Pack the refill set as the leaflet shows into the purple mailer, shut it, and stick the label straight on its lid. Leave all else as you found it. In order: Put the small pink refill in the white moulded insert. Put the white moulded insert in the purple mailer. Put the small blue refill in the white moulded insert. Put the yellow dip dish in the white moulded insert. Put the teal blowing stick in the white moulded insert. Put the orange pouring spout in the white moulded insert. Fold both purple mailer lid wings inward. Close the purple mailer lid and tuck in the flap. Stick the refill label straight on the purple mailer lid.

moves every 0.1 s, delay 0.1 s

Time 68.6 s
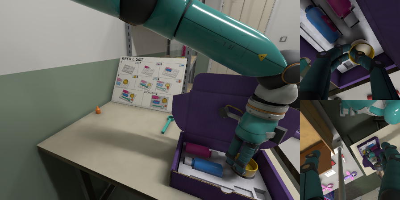C524 R561462215488598515431481570126t500425646i512574647m488574647e564407132 L562568306495600498587506549000t500507645i512495647m488493646e499477320 E546524

L500506500
L500508500
L500507500
L500504500
hold
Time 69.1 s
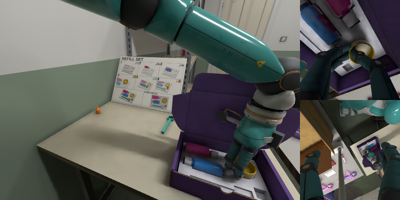C524 R561462215488598515431481570126t500425646i512574647m488574647e564407132 L562570306495600498587506549000t500507645i512495647m488493646e499479319 E546524

hold
Lt500494497i500505498m500506498
Lt500498499i500502499m500502499
Lt500501500i500499500m500499500
Lt500502500i500498500m500498500
Lt500503500i500497500m500496500
Lt500504500i500496500m500496500
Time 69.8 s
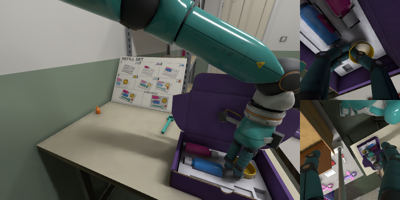C524 R561462215488598515431481570126t500425646i512574647m488574647e564407132 L562571306495600498587506549000t500509646i512493647m488491647e499479319 E546524

Lm500497500
Li500496500m500499500
hold
hold
L500498500
L500488500
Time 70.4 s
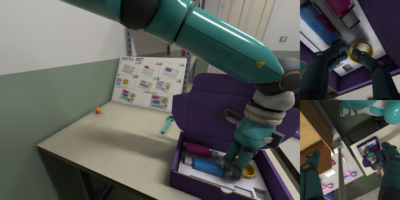C524 R561462215488598515431481570126t500425646i512574647m488574647e564407132 L562571306495600498587506549008t500513646i512488647m488488647e499479319 E546524

L500477500
L500469500
L500467499
L500470499
L500477500
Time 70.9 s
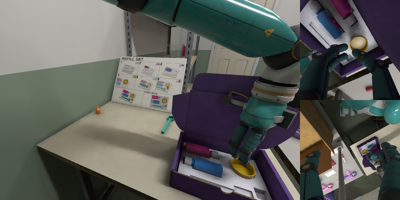C524 R561462215488598515431481570126t500425646i512574647m488574647e564407132 L562557306495600498587505549008t500513646i512488647m488488647e498472322 E546524

L500487500e500489501
hold
hold
hold
L487497501500501500500t500502500i500498500m500498500
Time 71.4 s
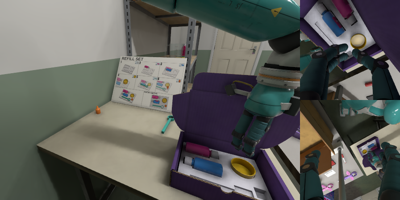C524 R561462215488598515431481570126t500425646i512574647m488574647e564407132 L562552306495600498587506549008t500513646i512488647m488488647e497467322 E546524

L473495501500502500500
L460495503500503500500
L451497505500503500500
L447499507500503499500
L445501509500503499500
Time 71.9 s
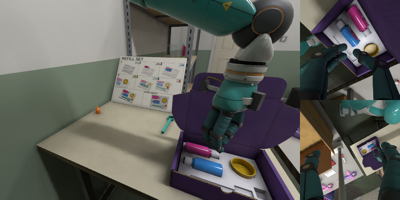C524 R561462215488598515431481570126t500425646i512574647m488574647e564407132 L543550307496600499589505545012t500515646i512486647m488486647e484462329 E546524

L445503512500503500500
L446505516500504500500
L450506521500504500500e451493506
L454506527500503500500e453493502
L463506537500503500500e458496500
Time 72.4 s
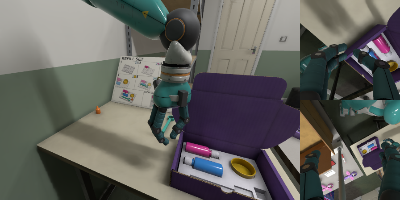C524 R561462215488598515431481570126t500425646i512574647m488574647e564407132 L515552316497600499592503540012t500515646i512486647m488486647e456458336 E546524

L474506546500503500500e468499499
L491505552500503499500e485501499
L504503554500504499500
L514504554501504500500
L520506552501504500500
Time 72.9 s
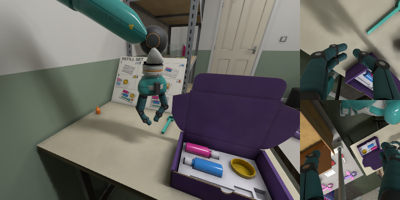C524 R561462215488598515431481570126t500425646i512574647m488574647e564407132 L507554339498600499594502534012t500515646i512486647m488486647e443458336 E546524

L525506550501503499500
L527508549501503499500
L527510544501503499500
L526511538501503499500
L522512529501503499500
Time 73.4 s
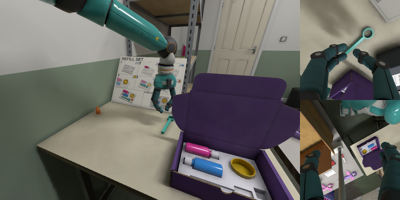C524 R561462215488598515431481570126t500425646i512574647m488574647e564407132 L519559366499600499596501529012t500515646i512486647m488486647e459468336 E546524

L517511521
L509507511
hold
hold
L500500500
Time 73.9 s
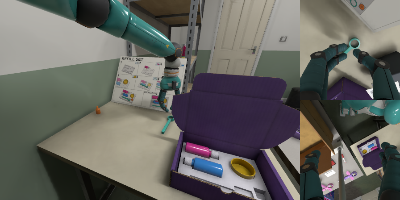C524 R561462215488598515431481570126t500425646i512574647m488574647e564407132 L526563375500600499597500526012t500515646i512486647m488486647e471476334 E546524

L501501501
L501509501
L500517501
L500521501
L501519501501501500500
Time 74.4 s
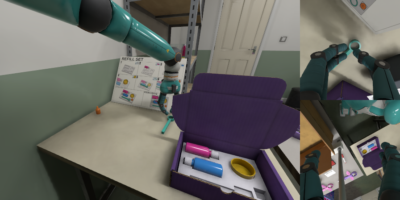C524 R561462215488598515431481570126t500425646i512574647m488574647e564407132 L526568375500600500597500526012t500515646i512486647m488486647e472479333 E546524

L501517500
L500514500
L500508500
L500503500
hold
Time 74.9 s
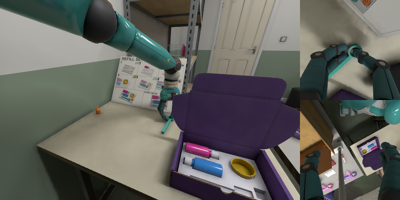C524 R561462215488598515431481570126t500425646i512574647m488574647e564407132 L526575376500600500597500525012t500515646i512486647m488486647e475485331 E546524

hold
L500501500
L500502500
L500502500
L500502500
L500502500
L500503500
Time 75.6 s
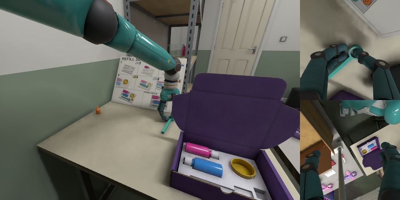C524 R561462215488598515431481570126t500425646i512574647m488574647e564407132 L526576376500600501597500525012t500515646i512486647m488486647e476486331 E546524

L500500500
hold
hold
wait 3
L500499501
hold
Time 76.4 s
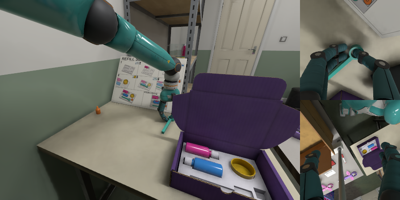C524 R561462215488598515431481570126t500425646i512574647m488574647e564407132 L526576376500600501597500525012t500515646i512486647m488486647e476486331 E546524

L500499500
hold
L500499500
hold
L500500500t500495500i500505500m500504500
Li500506500m500505500
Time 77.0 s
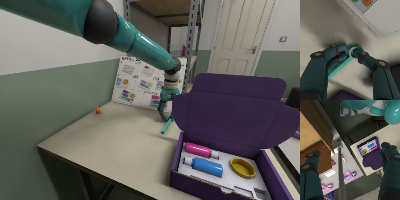C524 R561462215488598515431481570126t500425646i512574647m488574647e564407132 L526575376500600501597500525012t500515646i512486647m488486647e476485331 E546524

Lt500495500m500505500
Lt500495500i500506500m500505500
Lt500495500i500505500m500505500
Lt500498499i500502499m500502499
Lt500495497i500504498m500504498
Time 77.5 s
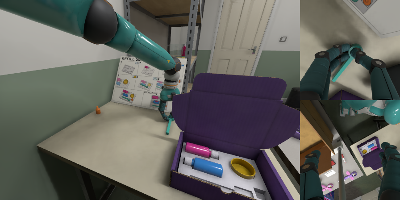C524 R561462215488598515431481570126t500425646i512574647m488574647e564407132 L526575376500600501597500525000t500509646i512492647m488492647e476485331 E546524

Lt500492496i500506497m500506497
Lt500491496i500507497
Li500507497m500506498
hold
Li500508496m500506497
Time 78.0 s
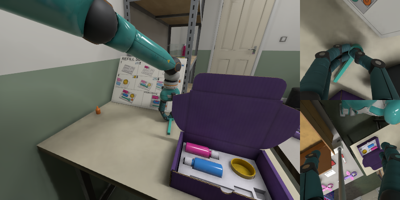C524 R561462215488598515431481570126t500425646i512574647m488574647e564407132 L526575376500600501597500525000t500507645i512493647m488493646e476485331 E546524

Lt500492496
L500498500
L498491499
L495483497500502499500i500507497m500506498
L487478488499508499500
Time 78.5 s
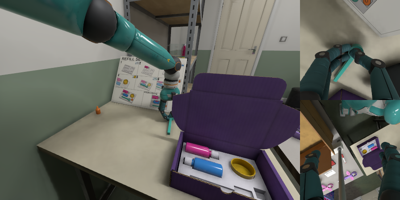C524 R561462215488598515431481570126t500425646i512574647m488574647e564407132 L526574375500600501597500525000t500507645i512494646m488493646e474484332 E546524

L479478477498512500500
L474479468498515500500
L472482461498517500500
L473483458498518499500
L474484457498518499500
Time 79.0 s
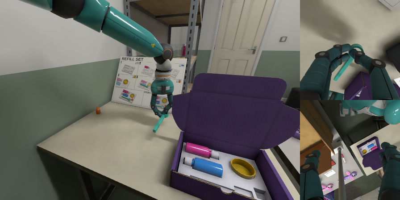C524 R561462215488598515431481570126t500425646i512574647m488574647e564407132 L515563362501600499600499503000t500507645i512494646m488493646e454470337 E546524

L475484456498518500500
L478484454498518500500
L485483453498518500500e481483496
L492482452497518500500
L504482453497518500500
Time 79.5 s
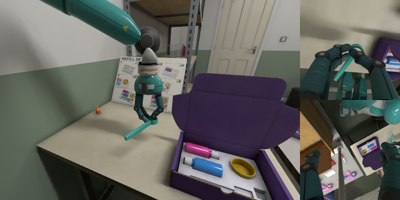C524 R561462215488598515431481570126t500425646i512574647m488574647e564407132 L504554338501600496595498470000t500507645i512494646m488493646e438460335 E546524

L515485454498518500500
L528488458498518500500
L535492464498518500500
L541496468498518500500e548504501
L544500472498517500500e552505498
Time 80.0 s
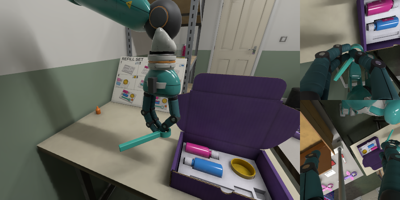C524 R561462215488598515431481570126t500425646i512574647m488574647e564407132 L512547316500600493582496443000t500507645i512494646m488493646e447459336 E546524

L547504475498517499500
L547507477498518499500
L547510480498518499500
L547513482498517499500
L544518485499516499500
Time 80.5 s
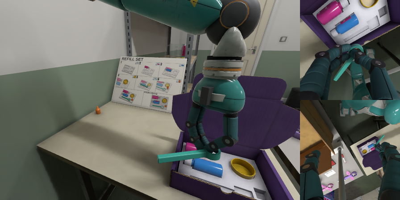C524 R561462215488598515431481570126t500425646i512574647m488574647e564407132 L539549301497599489555493417000t500507645i512494646m488493646e475464333 E546524

L540521488499516499500
L529524492499512499500
L517525496500507499500
L507525499
L502523500
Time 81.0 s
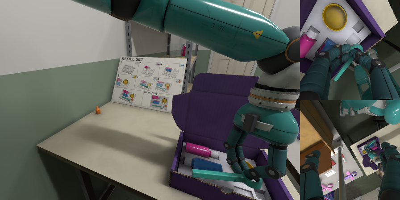C524 R561462215488598515431481570126t500425646i512574647m488574647e564407132 L557561296495599488534490406000t500507645i512494646m488493646e494475324 E546524

L500515501500500499500
hold
Lt500493497i500507497m500505498
Lt500495498i500505498m500504499
hold
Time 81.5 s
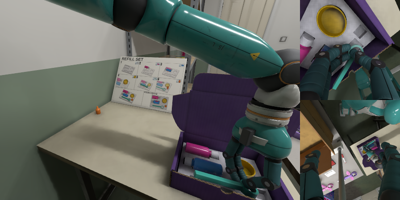C524 R561462215488598515431481570126t500425646i512574647m488574647e564407132 L557567296496599488533490406000t500507645i512493646m488494646e495479323 E546524

L500500500500504500500m500503499
L501500500500508500500
L502499499500510500500
L502499499500510500500
L502499500500510500500
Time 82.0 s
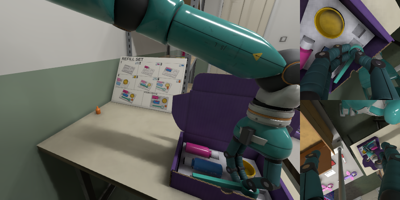C524 R561462215488598515431481570126t500425646i512574647m488574647e564407132 L558567296494599489524490403000t500508645i512493647m488494646e495479322 E546524

L501499500500509500500
L500499500500506500500
L500500500
hold
hold
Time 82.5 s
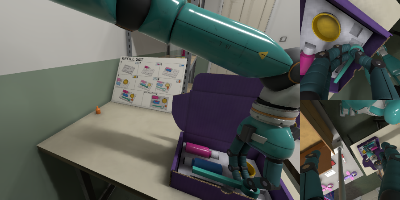C524 R561462215488598515431481570126t500425646i512574647m488574647e564407132 L558566296493599489511490401000t500508645i512493647m488494646e496479321 E546524

L499504499503500496500
L499508499505501493500e496496504
L499510499504501495500
L500509500
L500506500
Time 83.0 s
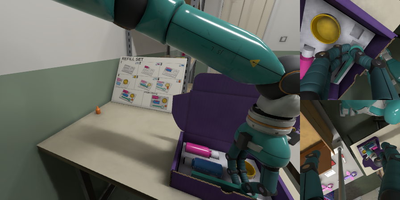C524 R561462215488598515431481570126t500425646i512574647m488574647e564407132 L558569296499600494510495401000t500508645i512493647m488494646e496479322 E546524

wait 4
L499500500
hold
hold
hold
Lt500497499i500503499m500502499
Lt500499500i500501500m500501500
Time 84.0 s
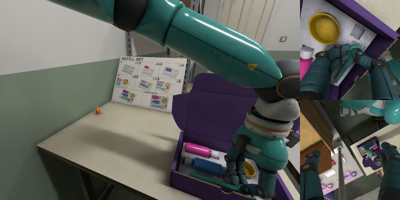C524 R561462215488598515431481570126t500425646i512574647m488574647e564407132 L558571296500600495510495401000t500508645i512493647m488494646e495480322 E546524

Lt500502500i500498500m500498500
Lt500503500i500497500m500497500
Li500497500m500497500
Lt500502500
Li500498500
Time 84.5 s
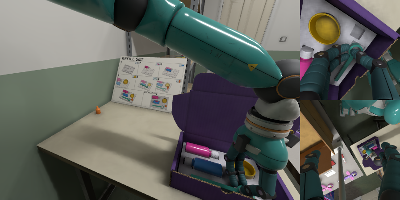C524 R561462215488598515431481570126t500425646i512574647m488574647e564407132 L558571296499600495510495401002t500510646i512491647m488491647e495480322 E546524

Lt500501500m500499500
L500494500
L500483500
L500472500
L500467500
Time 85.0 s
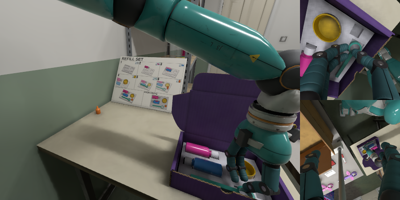C524 R561462215488598515431481570126t500425646i512574647m488574647e564407132 L558566296500600495510495401005t500512646i512489647m488489647e495478323 E546524

L500468500
L500473500
L500482499
L500492500
L500498500
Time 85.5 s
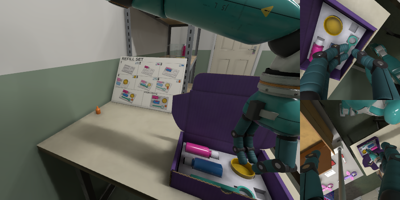C524 R561462215488598515431481570126t500425646i512574647m488574647e564407132 L558552296500600495510495401005t500512646i512489647m488489647e493469325 E546524

hold
hold
Le502492498
Le506482495
Le508475493
Le510475492
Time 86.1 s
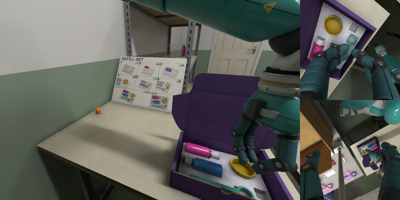C524 R561462215488598515431481570126t500425646i512574647m488574647e564407132 L558552296500600495510495401005t500512646i512489647m488489647e494465324 E546524

Le510475491
Le510476489
Le510478488
L500500500
hold
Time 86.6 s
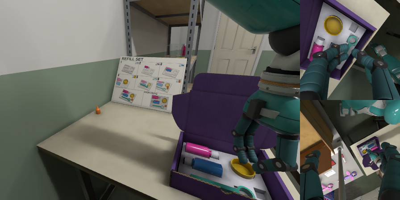C524 R561462215488598515431481570126t500425646i512574647m488574647e564407132 L558552296500600495510495401005t500512646i512489647m488489647e499452318 E546524

hold
hold
hold
L494492506t500504500i500496500m500496500
L487483512500501501500t500512500i500488500m500488500e485485506
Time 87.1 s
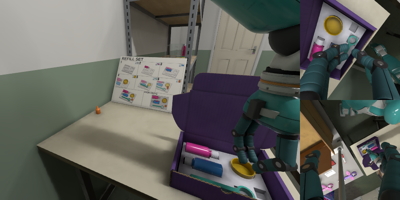C524 R561462215488598515431481570126t500425646i512574647m488574647e564407132 L558552296499600495510495401006t500512646i512489647m488489647e500451318 E546524

L477478518t500512500i500488500m500487500e476480510
L467479521500501502500m500490500e468481514
L457487522499502503500e463486517
L454494522500502503500
L452501522500502502500t500501500
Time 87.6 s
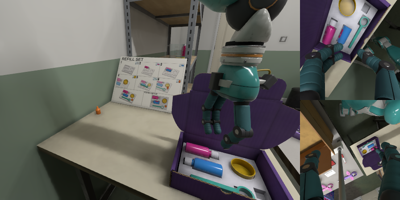C524 R561462215488598515431481570126t500425646i512574647m488574647e564407132 L543543305497600494508494400030t500524646i512477647m488477647e485443324 E546524

L451504522500502502500
L451506523500502503500
L453507524500502503500e462499508
L454507526500502503500e462499506
L455506528500502502500e461501504
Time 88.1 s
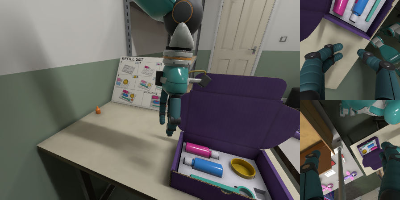C524 R561462215488598515431481570126t500425646i512574647m488574647e564407132 L514545318493600494504495400031t500525646i512477647m488476647e463441331 E546524

L456507529499502502500e458508504
L457505531500502503500e456511503
L457506532500502503500e461510500
L459505533500502502500e466505497
L460503534500502502500e468507496
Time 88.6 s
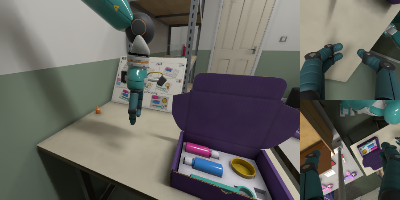C524 R561462215488598515431481570126t500425646i512574647m488574647e564407132 L490548334488599494500494400031t500525646i512477647m488476647e440444332 E546524

L459505534500502503500e469511496
L460504536500502502500e474508495
L462504538501502502500
L463505538501502503500
L463506538500502503500
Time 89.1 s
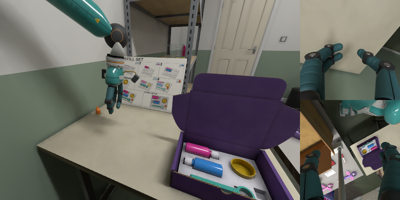C524 R561462215488598515431481570126t500425646i512574647m488574647e564407132 L468551354484599494497494400031t500525646i512477647m488476647e425448330 E546524

L464506539500502502500
L465507540500502502500
L466508541e505509504
L468510540e508511505
L471512539e512515507
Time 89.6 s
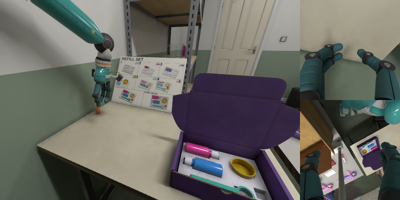C524 R561462215488598515431481570126t500425646i512574647m488574647e564407132 L449554375481598493494492400031t500525646i512477647m488476647e423452330 E546524

L475514535e513520508
L482514529
L488513521
L494507512
hold
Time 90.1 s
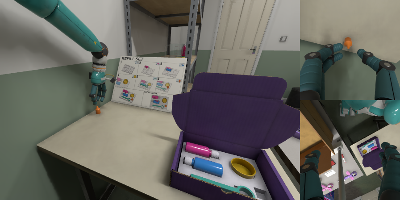C524 R561462215488598515431481570126t500425646i512574647m488574647e564407132 L438560390481598493494492400031t500525646i512477647m488476647e430462334 E546524

hold
hold
L499510500501500501500
L497519500
L497521499
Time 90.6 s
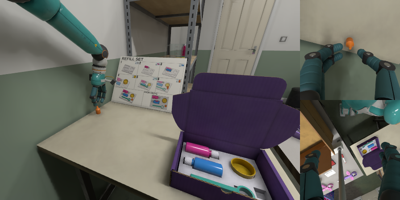C524 R561462215488598515431481570126t500425646i512574647m488574647e564407132 L438564391480598495494493400031t500525646i512477647m488476647e431464334 E546524

L498519500
L498517499
L498515499
L499508500
L500503500
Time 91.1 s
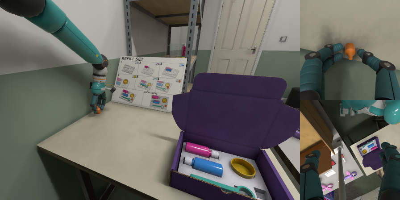C524 R561462215488598515431481570126t500425646i512574647m488574647e564407132 L436573390480598495494493400031t500525646i512477647m488476647e433471335 E546524

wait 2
Lt500495500i500505500m500504500
Lm500505500
Lt500495500i500505500m500505500
Lt500494500i500506500m500505500
Lt500495500i500506500m500505500
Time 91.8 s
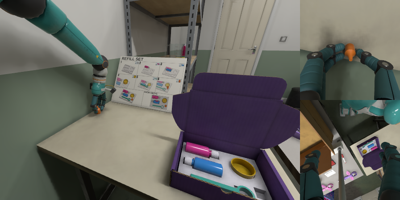C524 R561462215488598515431481570126t500425646i512574647m488574647e564407132 L436573390480598495494494400023t500520646i512481647m488480647e433472335 E546524

Lt500495500i500506500m500505500
Lt500500499i500501500m500505500
Lt500498499i500502499m500501500
Lt500494498i500505498m500502499
Lt500490497i500507497m500504498
